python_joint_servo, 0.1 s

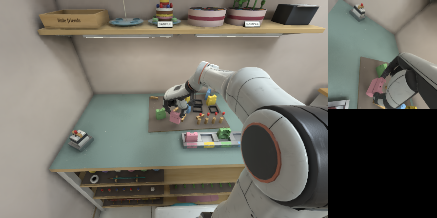R joints 3 0 111 19 60 -99, 572 73 111, 9 -12 -99, 51 86 -5, 30, tips 21 32 176, 22 101 178, 9 64 89, -14 60 80, -31 60 72. Torso joints 326. Base. Camera 25 154 621, 75 -3 -66, -3 -100 0
arm.servo_j([0.054, 0.008, 1.929, 0.328, 1.045, -1.736])
arm.gripper.move(0.030)
arm.move_thumb(0.021, 0.032, 0.176)
arm.move_index(0.022, 0.101, 0.178)
arm.move_middle(0.009, 0.064, 0.089)
arm.move_ring(-0.014, 0.060, 0.080)
arm.move_little(-0.031, 0.060, 0.072)
torso.move(0.326)
base.move(0.000, 0.000, 0.000)

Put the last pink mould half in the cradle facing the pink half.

arm.servo_j([0.027, -0.066, 1.985, 0.274, 0.909, -1.426])
arm.gripper.move(0.015)
arm.move_thumb(0.022, 0.050, 0.173)
arm.move_index(0.024, 0.084, 0.174)
arm.move_ring(-0.014, 0.060, 0.079)
